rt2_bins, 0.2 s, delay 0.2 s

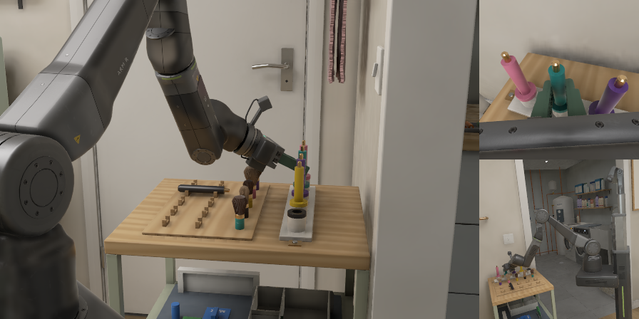R 727 159 81, 78 -40 -48, -45 -89 0, 16. Base. Camera -149 -686 416, 62 74 -25, 77 -64 0

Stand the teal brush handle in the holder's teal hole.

0 128 128 128 128 128 128 166 128 128 128
